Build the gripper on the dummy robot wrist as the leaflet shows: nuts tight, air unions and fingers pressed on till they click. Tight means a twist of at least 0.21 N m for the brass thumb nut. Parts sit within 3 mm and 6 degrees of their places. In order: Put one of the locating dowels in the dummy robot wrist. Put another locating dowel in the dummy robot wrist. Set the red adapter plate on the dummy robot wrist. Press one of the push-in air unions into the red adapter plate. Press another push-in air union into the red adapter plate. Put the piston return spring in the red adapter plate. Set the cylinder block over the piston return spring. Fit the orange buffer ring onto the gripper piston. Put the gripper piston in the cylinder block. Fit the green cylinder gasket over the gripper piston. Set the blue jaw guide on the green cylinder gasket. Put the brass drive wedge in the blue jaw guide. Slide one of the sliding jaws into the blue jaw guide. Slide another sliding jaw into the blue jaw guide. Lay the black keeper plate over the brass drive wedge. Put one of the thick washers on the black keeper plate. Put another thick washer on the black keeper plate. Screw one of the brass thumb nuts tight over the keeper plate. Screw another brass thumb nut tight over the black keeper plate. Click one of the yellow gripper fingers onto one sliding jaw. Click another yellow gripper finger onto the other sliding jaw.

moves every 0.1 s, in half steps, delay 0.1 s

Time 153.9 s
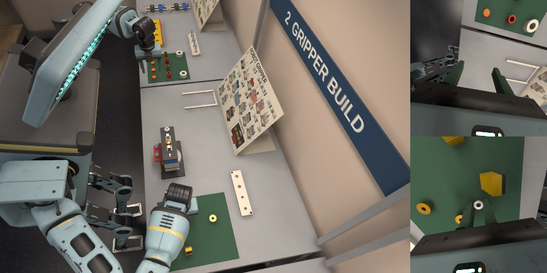C555 R492741325501600499401501483021e468671254 L449702485501600500598499517064e380658520

R500454500
R500450500
R500468500
hold
hold
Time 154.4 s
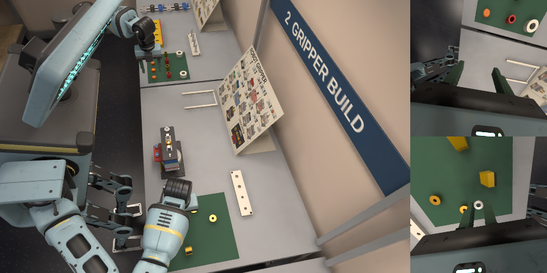C555 R492730325501600499401501483021e467668252 L449702485501600500598499517064e380658520

hold
hold
R496484516
R492466537
R486446559e540478541
R479430575501500502500
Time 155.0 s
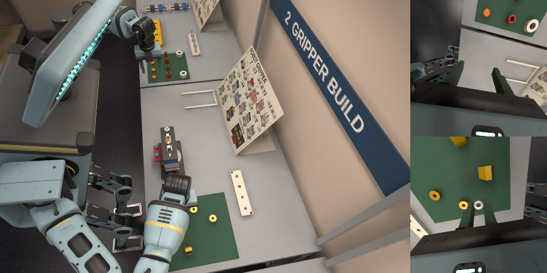C555 R491727328501600499401501483021e470667255 L449702485501600500598499517064e380658520

R478422585
R477420588
R477420590
R475426596503500501500e545456592
R474450599
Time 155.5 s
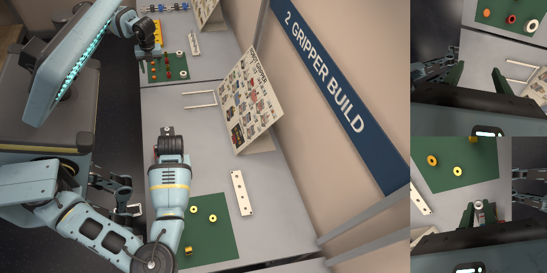C555 R485706351500600500401500483021e484658275 L449702485501600500598499517064e380658520

R472474595
R480498572
R487514545
R493518520
R499514505
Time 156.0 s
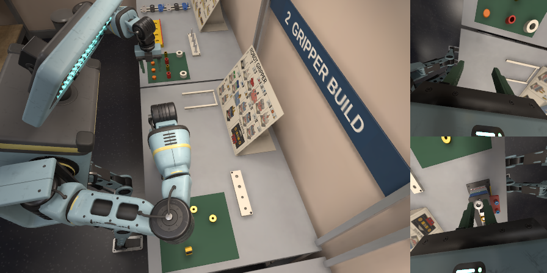C555 R479700372500600500401500483021e491654296 L449702485501600500599499517064e380658520

hold
hold
hold
R500504500
R501508502
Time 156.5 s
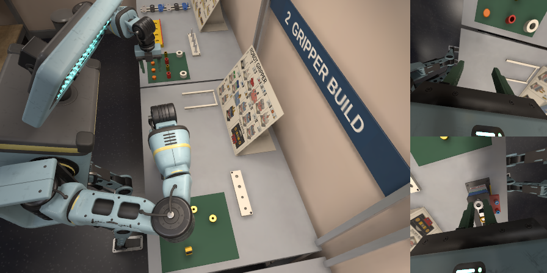C555 R479702373500600501401500483021e491655297 L449702485501600500598499517064e380658520

R501512502
R500512500
R500514500
R502516499
R500516500
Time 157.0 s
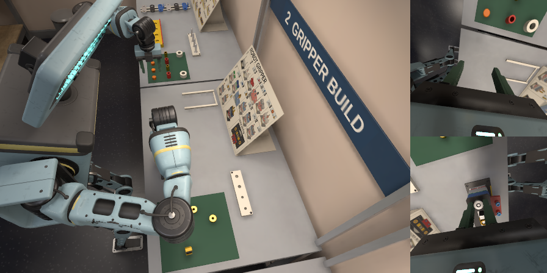C555 R479706373500600501401500483021e491657297 L449702485501600500598499517064e380658520

R500514500
R500510500
hold
hold
R499502498500500500514
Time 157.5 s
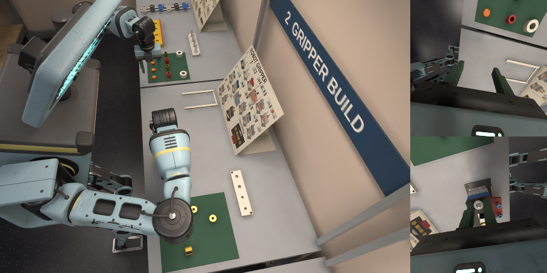C555 R479708373500600501401500483020e491658297 L449702485501600500598499517064e380658520

R499502498500500500510
hold
hold
hold
hold
R500484500
